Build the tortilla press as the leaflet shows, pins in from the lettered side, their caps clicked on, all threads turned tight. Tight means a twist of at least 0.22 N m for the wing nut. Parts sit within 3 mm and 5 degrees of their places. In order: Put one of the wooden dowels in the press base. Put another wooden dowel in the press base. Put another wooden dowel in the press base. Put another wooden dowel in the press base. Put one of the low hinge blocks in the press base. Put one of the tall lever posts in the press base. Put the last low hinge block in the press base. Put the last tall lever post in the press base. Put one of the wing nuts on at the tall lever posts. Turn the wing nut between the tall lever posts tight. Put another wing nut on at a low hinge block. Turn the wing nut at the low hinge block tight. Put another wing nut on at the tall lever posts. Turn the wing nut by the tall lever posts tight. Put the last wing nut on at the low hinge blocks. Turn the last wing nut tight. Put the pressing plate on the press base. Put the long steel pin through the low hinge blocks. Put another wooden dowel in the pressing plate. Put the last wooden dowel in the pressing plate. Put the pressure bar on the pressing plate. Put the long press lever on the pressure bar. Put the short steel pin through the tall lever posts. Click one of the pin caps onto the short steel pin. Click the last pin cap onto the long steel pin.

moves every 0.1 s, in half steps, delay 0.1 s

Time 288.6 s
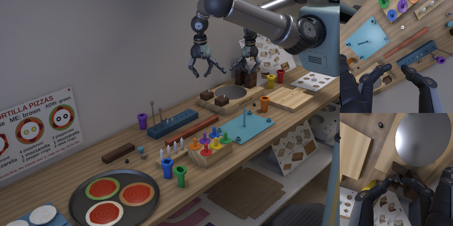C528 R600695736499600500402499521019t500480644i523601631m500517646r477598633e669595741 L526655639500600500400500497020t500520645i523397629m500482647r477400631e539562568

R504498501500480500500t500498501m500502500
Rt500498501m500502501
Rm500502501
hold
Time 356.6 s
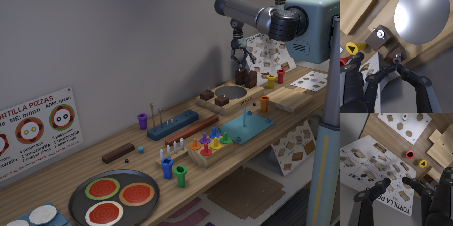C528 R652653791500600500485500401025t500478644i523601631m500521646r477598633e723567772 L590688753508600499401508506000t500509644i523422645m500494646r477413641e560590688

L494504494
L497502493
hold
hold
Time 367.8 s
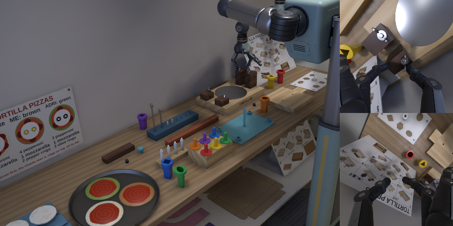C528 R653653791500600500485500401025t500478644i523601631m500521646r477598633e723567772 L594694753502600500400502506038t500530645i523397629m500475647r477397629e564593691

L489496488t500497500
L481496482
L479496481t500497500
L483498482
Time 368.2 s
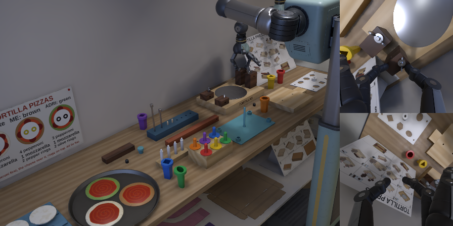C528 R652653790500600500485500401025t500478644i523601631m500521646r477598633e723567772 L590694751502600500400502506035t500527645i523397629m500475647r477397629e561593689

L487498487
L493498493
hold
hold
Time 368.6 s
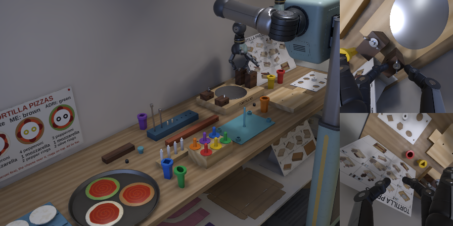C528 R653653791500600500485500401025t500478644i523601631m500521646r477598633e723567772 L589694750502600500400502506034t500527645i523397629m500475647r477397629e559592687

hold
L497498493500506500500t500498500m500502500
L497498491500514500500t500495500m500505500
L497498493500522500500t500495500
L498500496500530500500t500495500m500505500
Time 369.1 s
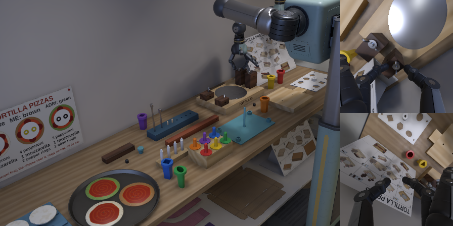C528 R652653791500600500485500401025t500478644i523601631m500521646r477598633e723567772 L589694749502600500401502513029t500524645i523397629m500477647r477397629e559592687

L499498497500548500500t500495500m500505500
L501498498500564500500t500497499m500504499r500500501
L498498499502572501500t500489496i500503503m500515494r500503503
L499498497502574501500t500498500i500500499m500502500r500501501e519478511
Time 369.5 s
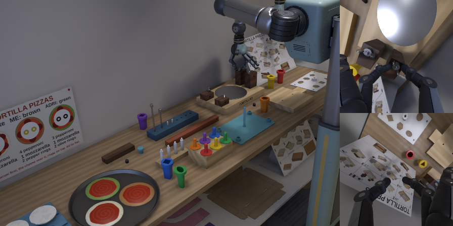C528 R652653791500600500485500401025t500478644i523601631m500521646r477598633e723567772 L589694749502600499414502550019t500519645i523397629m500483646r477396628e561588688

L499498497500572500500t500496499i500501501m500505499r500501501
L499498497500572500500i500502501r500501500
L497498498502572501500t500502501i500497497m500498501r500497497
L497498498502572501500r500498498
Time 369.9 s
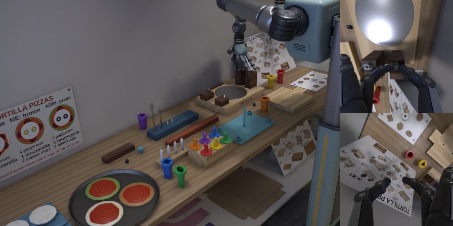C528 R653653791500600500485500401025t500478644i523601631m500521646r477598633e723567772 L589694749501600498453502588012t500516644i523401633m500486645r477400632e564583689

L499498497499572502500t500503502i500497498m500497502r500497498
L499500497499572502500i500497498
L499500497500572500500t500502501i500497497e513496506
L499500497500574500500i500498498e503504502
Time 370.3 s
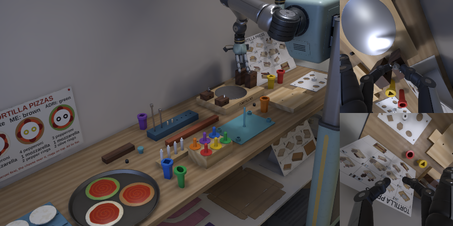C528 R653653791500600500485500401025t500478644i523601631m500521646r477598633e723567772 L589694750500600498505502600018t500518645i523399631m500483647r477397629e567580690

L498500496502574501500i500498498
L499500497502568501500i500497497e505500503
L499500497500542500500t500499500
Lm500500499
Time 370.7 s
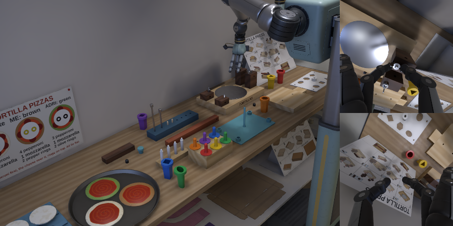C528 R653653790500600500485500401025t500478644i523601631m500521646r477598633e723567772 L589694750499600498553502585019t500519646i523400631m500483647r477398630e567580690

Lt500498499m500501499
hold
hold
Lt500498499m500502500
L498498496500508500500
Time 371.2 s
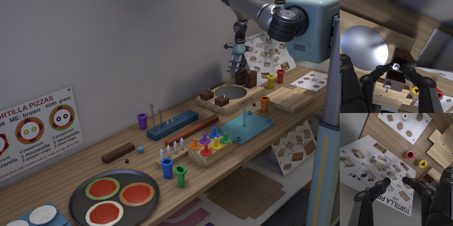C528 R653653791500600500485500401025t500478644i523601631m500521646r477598633e723567772 L589694750499600498554502584019t500519645i523400631m500483647r477398630e567580690

L499498497500532500500e502504501
L499498497502558501500t500497499m500502499e502508504
L499498497502572501500m500503499e501508503
L499500497500568500500
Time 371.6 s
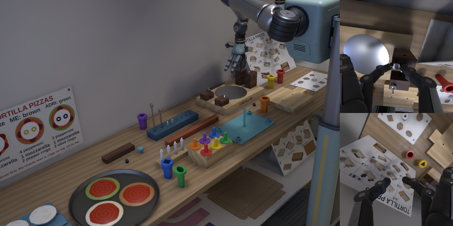C528 R653653791500600500485500401025t500478644i523601631m500521646r477598633e723567772 L589694750498600499580502560019t500519645i523400631m500483647r477398630e567580690

L499498497500544500500t500496499e505502503
Lm500504499
Lt500495499
hold
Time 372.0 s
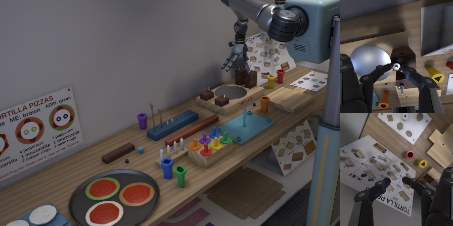C528 R653653791500600500485500401025t500478644i523601631m500521646r477598633e723567772 L589694750498600499589502545020t500519646i523400631m500482647r477398630e567580690

Lm500505499
Lt500494498
L499500497500502500500t500496498m500503499
L499500497500490500500t500499498m500500498
L499500497502474501500t500500498m500499498
L499498497502466501500t500501499
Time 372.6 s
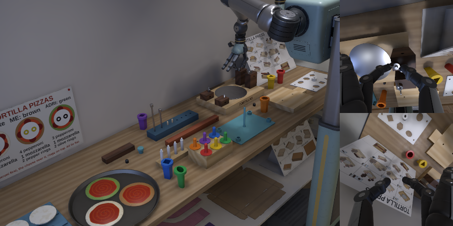C528 R653653791500600500485500401025t500478644i523601631m500521646r477598633e723567772 L589694750498600499584502554019t500519644i523400631m500482646r477398630e567581690

L498498496501468498500t500502499m500498499
L499498497501480498500t500502500m500498500
L501498496500494500500t500503501m500498501
hold
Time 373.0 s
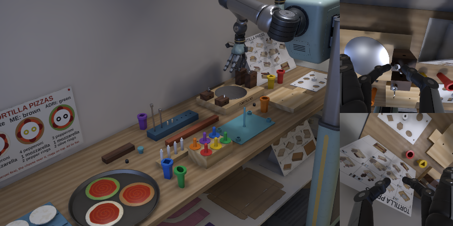C528 R652653791500600500485500401025t500478644i523601631m500521646r477598633e723567772 L589694750499600499574502567023t500521644i523400631m500480645r477398630e565583690

Lm500499501
hold
hold
L499480497
L499460497
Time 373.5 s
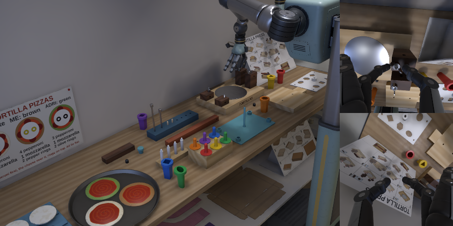C528 R652653791500600500485500401025t500478644i523601631m500521646r477598633e723567772 L589694750499600499575502566026t500522645i523400631m500479646r477398630e565582690

L499450497
L501454496
L501472496
hold
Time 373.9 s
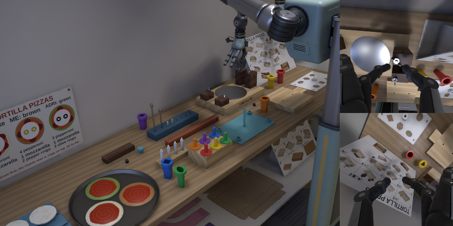C528 R653653790500600500485500401025t500478644i523601631m500521646r477598633e723567772 L589684750498600499575502566026t500522645i523400631m500479646r477398630e565576688

L499498497
hold
L499498497
B494503500
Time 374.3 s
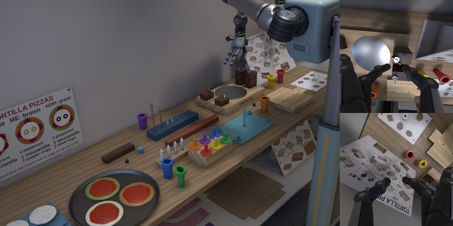C528 R652653791500600500485500401025t500478644i523601631m500521646r477598633e723567772 L589684750499600499575502566026t500522645i523400631m500479646r477398630e565576688

B484510500
B472517500
B462523500
B453528501
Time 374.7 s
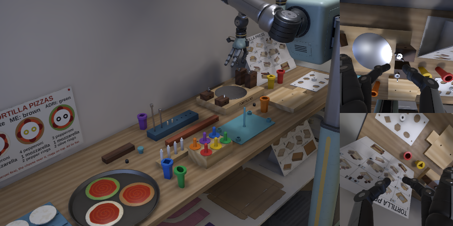C528 R654653782500600499485499401025t500478644i523601631m500521646r477598633e725567760 L590684741499600498575502566026t500522645i523400631m500479646r477398630e567576675

B449531501
B447532501
B448531501
B452529500
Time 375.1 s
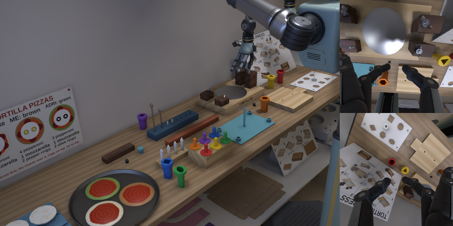C528 R659652754500600500486500401025t500478644i523601631m500521646r477598633e730567734 L595683713499600499575502566026t500522645i523400631m500479646r477398630e572576649

B458525500
B466521500
B476514501
B488507500
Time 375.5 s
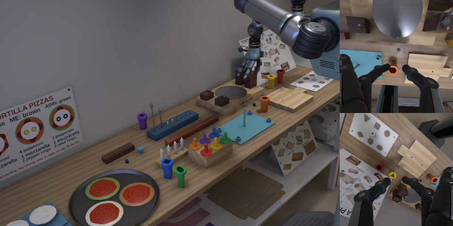C528 R663652735500600500486500401025t500478644i523601631m500521646r477598633e732567716 L599683694499600499575502566026t500522645i523400631m500479646r477398630e576576632

hold
hold
hold
hold
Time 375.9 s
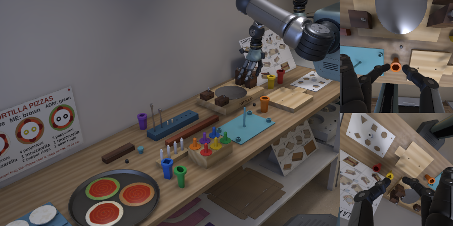C528 R662653734500600499486499401025t500478644i523601631m500521646r477598633e733567716 L599684693499600498575502566026t500522645i523400631m500479646r477398630e576576631

hold
hold
hold
hold
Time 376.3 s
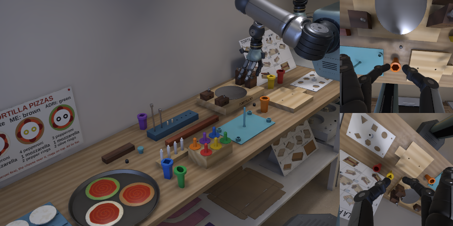C528 R663652733500600500486500401025t500478644i523601631m500521646r477598633e733567715 L599683692499600499575502567026t500522645i523400631m500479646r477398630e576576630

hold
L498498496t500501500m500499500
L490484483500498500500t500505500m500496500
L479472471500492500500m500495500
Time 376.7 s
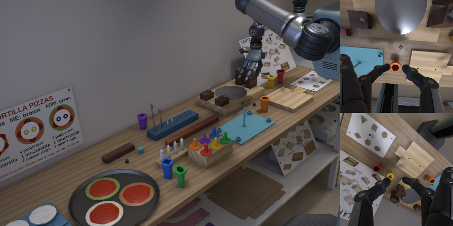C528 R663653734500600499486499401025t500478644i523601631m500521646r477598633e733567715 L599684692499600498575502567027t500523645i523400631m500479646r477398630e575575629

L471480461502472501500
L464498456502450501500
L463508458499440502500
L463510458499436502500t500501500
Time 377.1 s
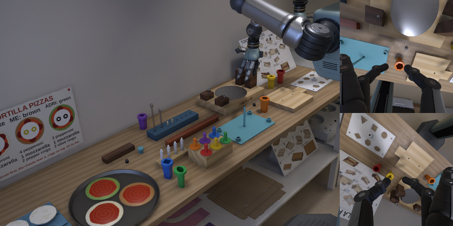C528 R663653733500600500486500401025t500478644i523601631m500521646r477598633e733567715 L591681683498600498550502587035t500527645i523400631m500474646r477398630e566575623

L465510459499436502500
L466510458499438502500
L466510458499438502500
L464510456499438502500
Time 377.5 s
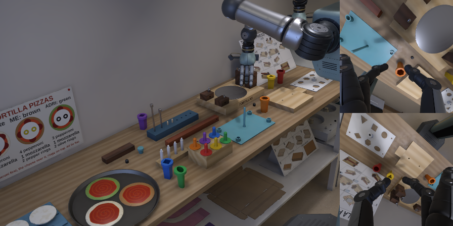C528 R663653734500600500486500401025t500478644i523601631m500521646r477598633e733567715 L583684675498600497504503600036t500528645i523400631m500474646r477398630e558579616

L463512458499438502500e473514472
L465512459499438502500
L465512459499438502500
L463512458497436501500
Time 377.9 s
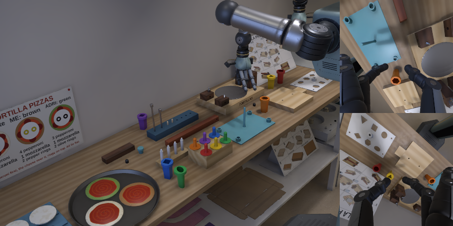C528 R663653733500600500486500401025t500478644i523601631m500521646r477598633e733567715 L577686668498600495464504593036t500528645i523400631m500474646r477398630e551583608

L463512458497436501500
L463514458497438501500
L464514456497438501500
L466512458497438501500
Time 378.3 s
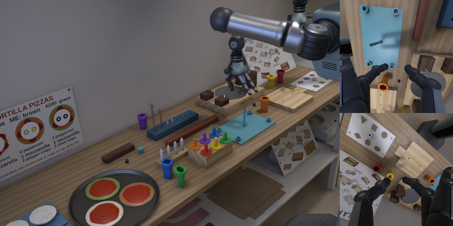C528 R663653733500600500486500401025t500478644i523601631m500521646r477598633e733567715 L568690658501600492421505561036t500528645i523400631m500474646r477398630e545588600

L465512459497438501500e484502467
L465514459498438499500e486492467
L465514459498438499500
L463514458498438499500
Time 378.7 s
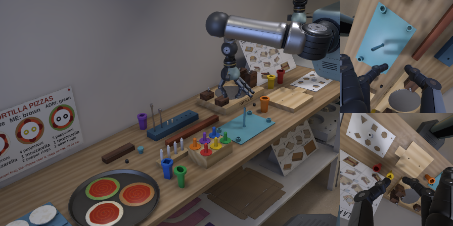C528 R663653733500600500486500401025t500478644i523601631m500521646r477598633e733567715 L561692651504600492403506524036t500528645i523400631m500474646r477398630e541588591

L463514458498438499500
L464514456498438499500
L465514459498438499500
L465514459498438499500e488514453
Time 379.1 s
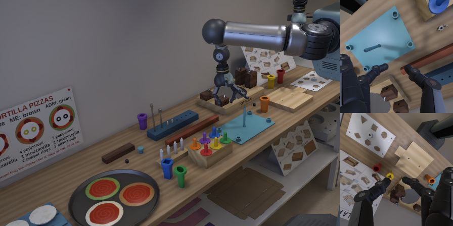C528 R663653733500600500486500401025t500478644i523601631m500521646r477598633e733567715 L552696641509599493405507471036t500528645i523400631m500474646r477398630e537593579

L465514459499438497500
L464516456499440497500
L455522445498456499500
L444528436500474500500
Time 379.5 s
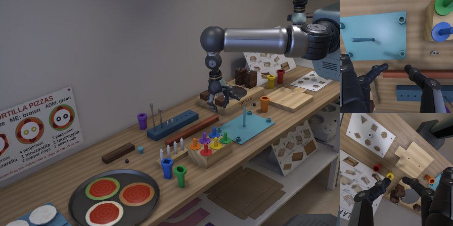C528 R663653733500600500486500401025t500478644i523601631m500521646r477598633e733567715 L543700632513599497425507435036t500528645i523400631m500474646r477398630e534597567

L439532430500488500500
L437538426500496500500
L439548430
L448554438
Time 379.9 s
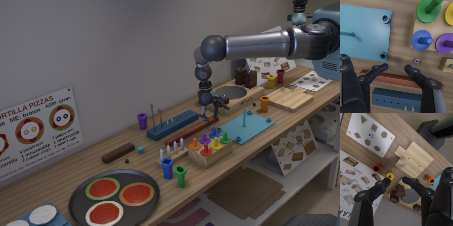C528 R663653733500600500486500401025t500478644i523601631m500521646r477598633e733567715 L531707618513599498429508430036t500528645i523400631m500474646r477398630e534601555

L466550460
L485540483
L498524496
L503512499
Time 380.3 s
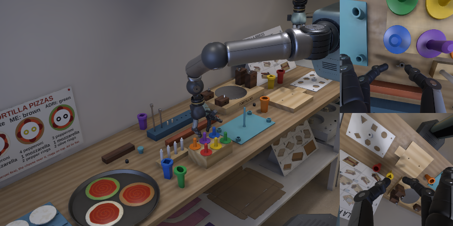C528 R662653733500600500486500401025t500478644i523601631m500521646r477598633e733567715 L525718612513599498428508431036t500528645i523400631m500474646r477398630e534605554

hold
hold
hold
hold
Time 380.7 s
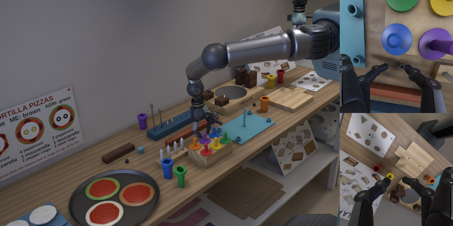C528 R663653733500600500486500401025t500478644i523601631m500521646r477598633e733567715 L525719612513599498428508431036t500528645i523400631m500474646r477398630e534605554

hold
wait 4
L503500499
hold
L503498499
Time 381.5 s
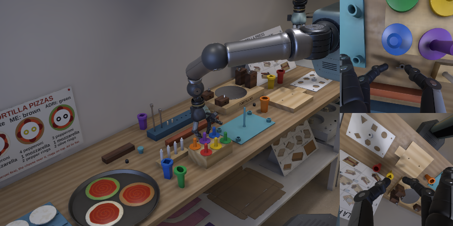C528 R663653733500600500486500401025t500478644i523601631m500521646r477598633e733567715 L525719612513599498428508431036t500528645i523400631m500474646r477398630e534606554

hold
hold
L501512498498500499500
L498524499
L500526500498500499500
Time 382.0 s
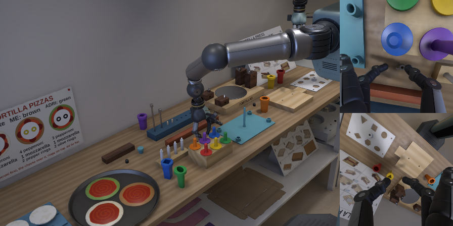C528 R663653733500600500486500401025t500478644i523601631m500521646r477598633e733567715 L525722612514599497428508431036t500528645i523400631m500474646r477398630e534607556

L500520500
L501518498
L501514498
L497508501
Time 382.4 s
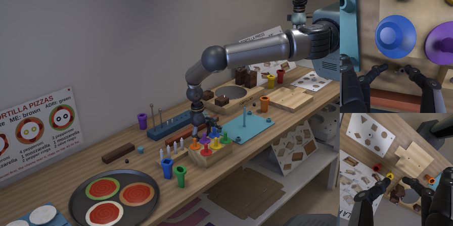C528 R663653733500600500486500401025t500478644i523601631m500521646r477598633e733567715 L525726612514599496429507430036t500528645i523400631m500474646r477398630e535609558

L493502500
L492498502
L492498504
L491498506
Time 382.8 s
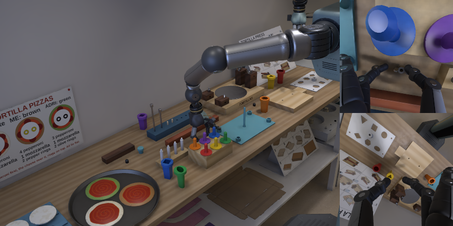C528 R663653733500600500486500401025t500478644i523601631m500521646r477598633e733567715 L523726613514599497429508430036t500528645i523400631m500474646r477398630e535610559

L492498504
L496498507
L496498509
L494498508
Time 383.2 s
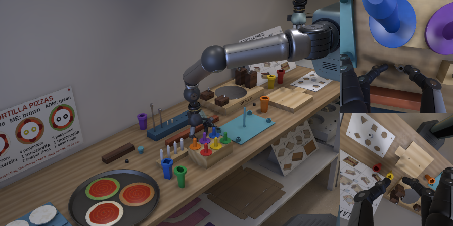C528 R663653733500600500486500401025t500478644i523601631m500521646r477598633e733567715 L521726614514599497429508430036t500528645i523400631m500474646r477398630e535610562

L496498507
L497498508
L499498509
L499498509
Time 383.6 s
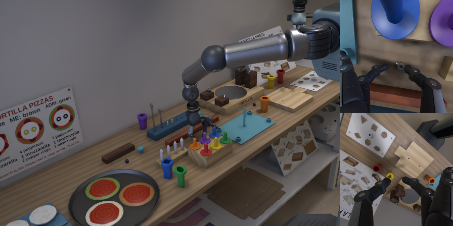C528 R663653733500600500486500401025t500478644i523601631m500521646r477598633e733567715 L520726617514599497429508430036t500528645i523400631m500474646r477398630e535610564

L499498509
L500498510
L503498509
L503498509
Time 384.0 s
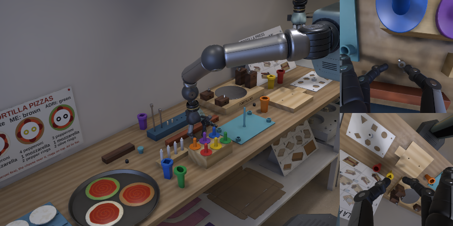C528 R663653733500600500486500401025t500478644i523601631m500521646r477598633e733567715 L520726619514599497429508430036t500528645i523400631m500474646r477398630e535611566

L503498509
L503498509
L504498508
L500500500
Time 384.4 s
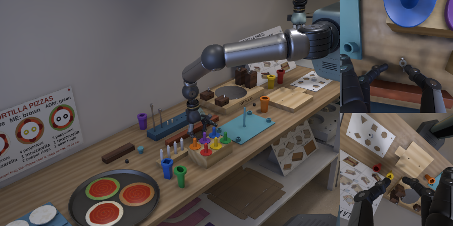C528 R663653733500600500486500401025t500478644i523601631m500521646r477598633e733567715 L520726621514599497429508430036t500528645i523400631m500474646r477398630e535611568

L494500491e500496507
L490500486
L490500486
L492502487
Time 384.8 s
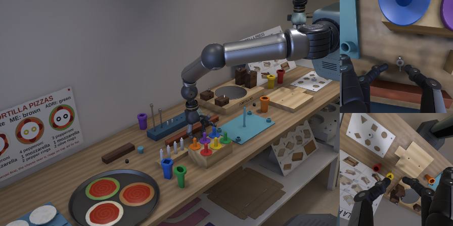C528 R663653733500600500486500401025t500478644i523601631m500521646r477598633e733567715 L518727619514599497429508430036t500528645i523400631m500474646r477398630e535610567

L494500491
L497500493
hold
hold
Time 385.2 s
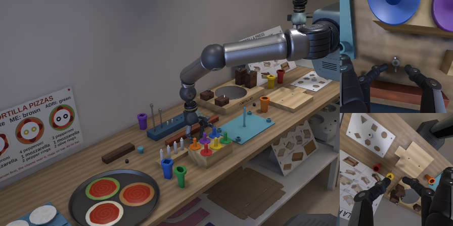C528 R663653733500600500486500401025t500478644i523601631m500521646r477598633e733567715 L517727618514599497429508430036t500528645i523400631m500474646r477398630e535611567

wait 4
L499496502506500506500t500497500i500498498m500503500
L498496503510500509500t500495500m500505500
L499496502
L500498500503500502500t500495500m500505500
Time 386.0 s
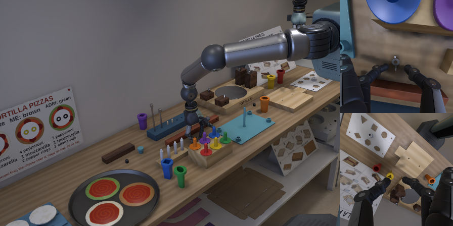C528 R663653733500600500486500401025t500478644i523601631m500521646r477598633e733567715 L517727619510600501428508431029t500524645i523400632m500478646r477398630e535610563

Lt500497499m500505499r500499499
Lt500490497i500500499m500515495r500502501
Lt500499500i500497497m500501500r500499499
Lt500496499i500498498m500506498r500499499
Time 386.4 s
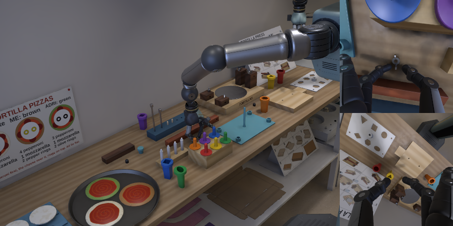C528 R662653733500600500486500401025t500478644i523601631m500521646r477598633e733567715 L517727619509600501428508431014t500519643i523402633m500487644r477401632e535610563

Lt500501502i500495496m500497503r500496496
Lt500498501m500501502
Lt500498501m500501502
Lt500496500m500504500
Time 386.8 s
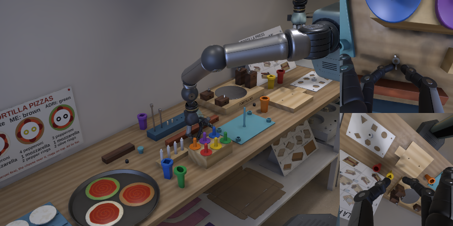C528 R663653733500600500486500401025t500478644i523601631m500521646r477598633e733567715 L517727619509600502428508431014t500518645i523400631m500486646r477401633e535610563

L501498498t500496500m500505500
Lt500496500m500505500
Lt500496500m500505500
Lt500496500m500505500
